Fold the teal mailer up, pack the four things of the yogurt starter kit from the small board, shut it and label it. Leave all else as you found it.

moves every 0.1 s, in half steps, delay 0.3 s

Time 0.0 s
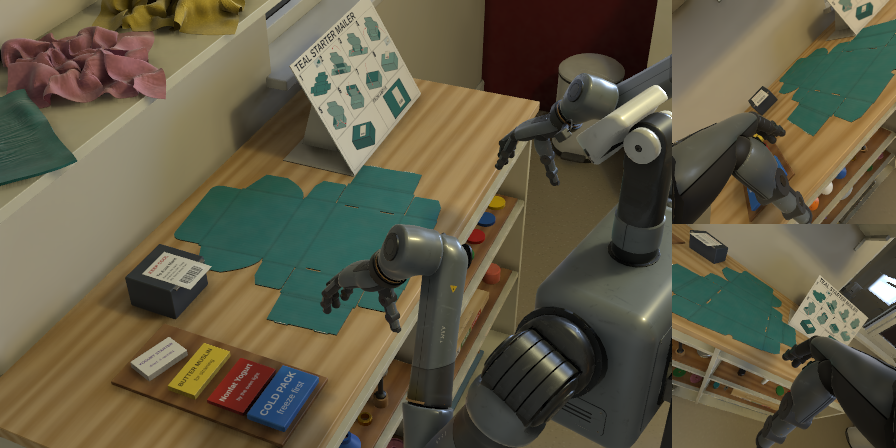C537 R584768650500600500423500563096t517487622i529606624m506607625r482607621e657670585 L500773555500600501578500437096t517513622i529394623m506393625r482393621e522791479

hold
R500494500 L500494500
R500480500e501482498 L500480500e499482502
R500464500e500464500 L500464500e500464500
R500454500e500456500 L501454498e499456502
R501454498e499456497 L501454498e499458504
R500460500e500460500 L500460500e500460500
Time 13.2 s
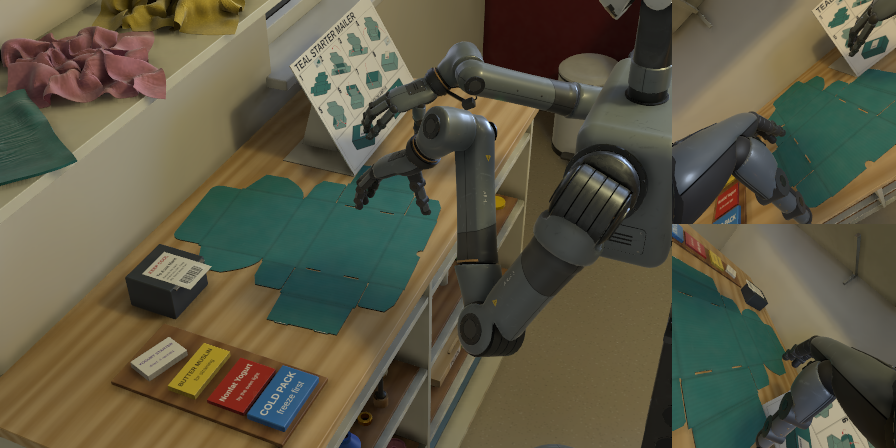C537 R520780701469595511409474467096t517487622i529606623m506607625r482607621e639766693 L516760617500600501590500456096t517513622i529394623m506393625r482393621e553778546

R506512483501484503500e488522471
R504512487502488501500e490516478
R501506490500490500500e492510485
R500504494499494502500e495506490
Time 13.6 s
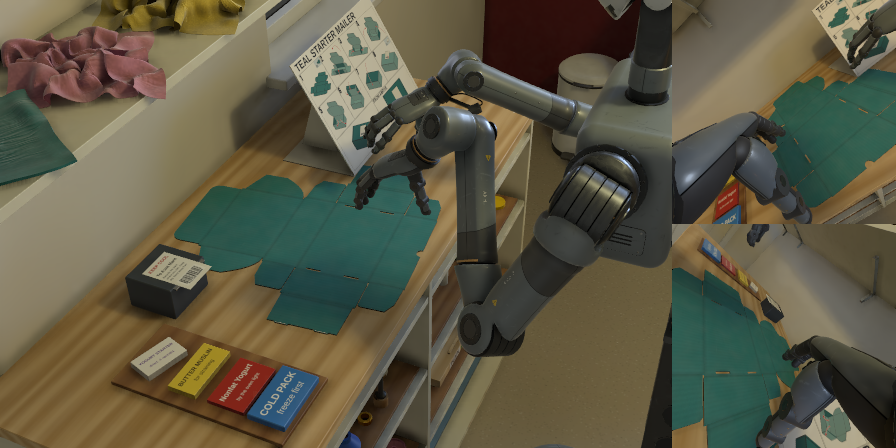C537 R521783697467594508415474454096t517487622i529606623m506607625r482607621e637773685 L516760617500600501590500456096t517513622i529394623m506393625r482393621e553778546

R501502498e499504496
R503500499500500500500e501502498
R500498500
hold
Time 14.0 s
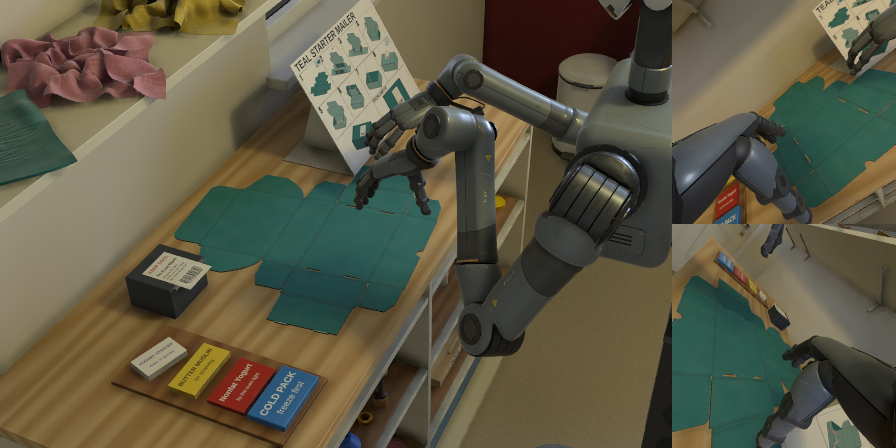C537 R521784695465594506418473449096t517487622i529606623m506607625r482607621e636774683 L516760617500600501590500456096t517513622i529394623m506393625r482393621e553778546

hold
hold
hold
Lm500510501r500504501
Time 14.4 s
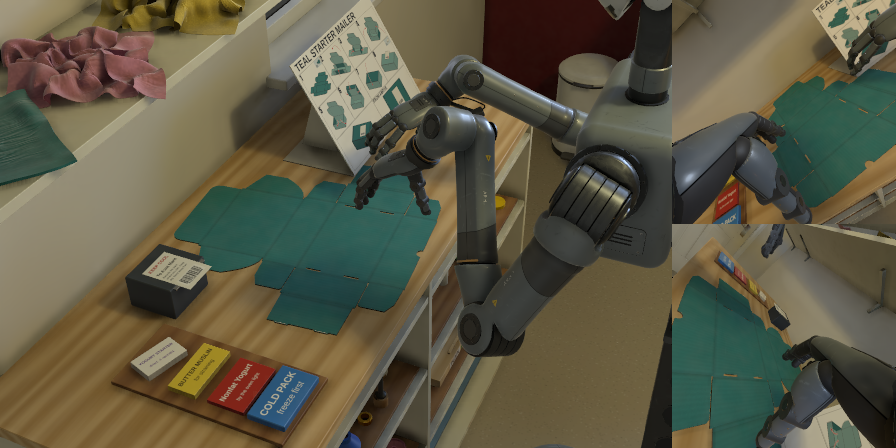C537 R521784695465594506418473449096t517487622i529606623m506607625r482607621e636775683 L516760617500600501590500456096t517513622i529394623m506393625r482393621e553778546

Lm500534493r502523500
Li500501500m500554472r505557482
Lm500548458r504558456
Lm500525464r502537452
hold
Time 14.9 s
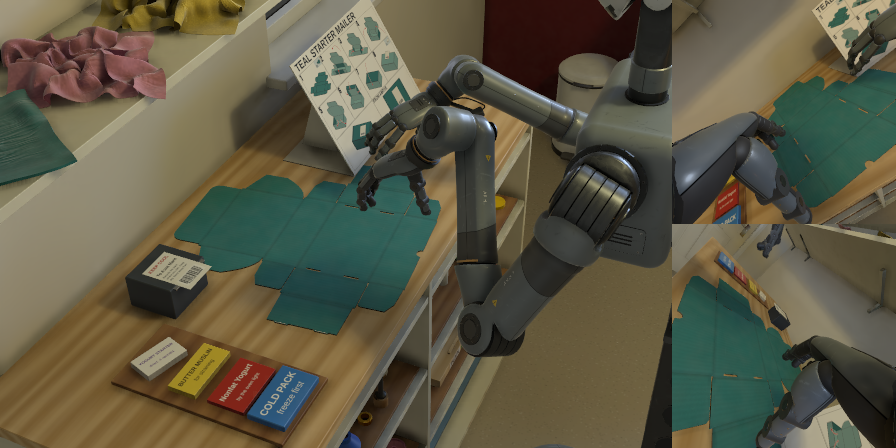C537 R521784695465594506418473449096t517487622i529606623m506607625r482607621e636774683 L516760617500600501590500456083t517513622i529395624m506431615r485424619e553778546

Lm500502493r500502489
Lm500501495r500500494
Lm500500496r500499496
Rm500490501r500497501 Lr500499497
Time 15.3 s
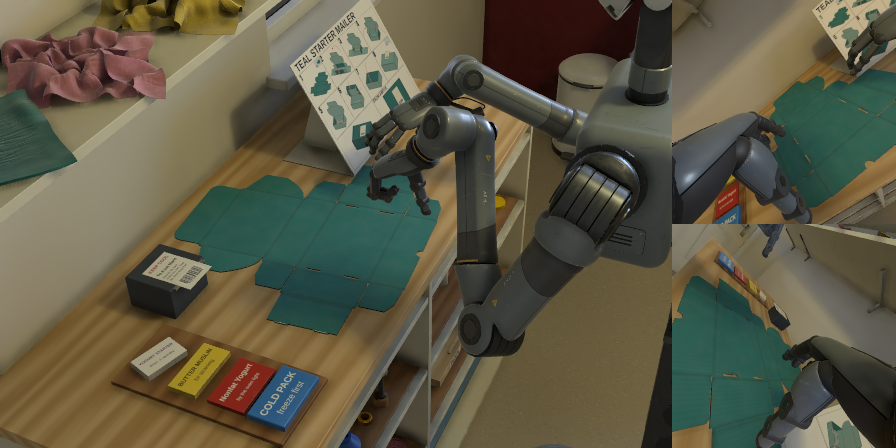C537 R521784695465594506418473449096t517487622i529606623m506607625r482607621e636774683 L516760617500600501590500456071t517513622i529395624m506456579r487461571e553778546

Rm500466493r502477499
Ri500499500m500446472r505443481
Rm500452458r504441456
Rm500475464r502464452
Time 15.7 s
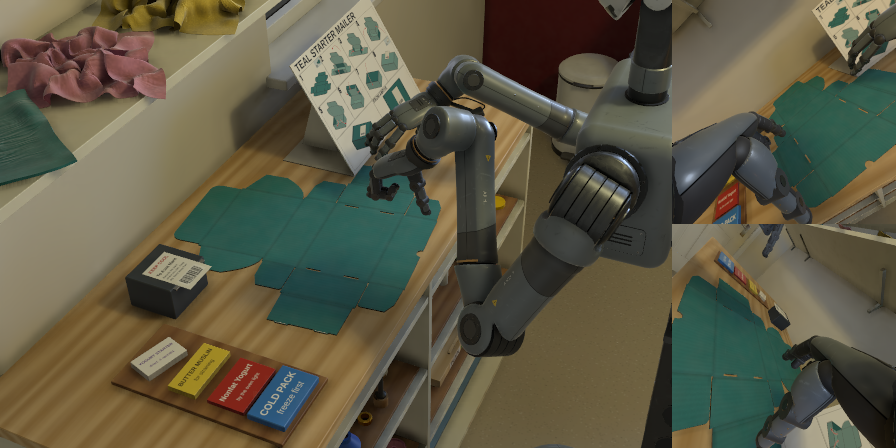C537 R521784695465594506418473449095t517487622i529606623m506592624r483599622e636774683 L516760617500600501590500456071t517513622i529395624m506456575r487460567e553778546

Rr500490469
Rm500498493r500499489
Rm500499495r500500495
R495502503t500504501i499491501r500500496 L492506499500502500500t500496501i499509501
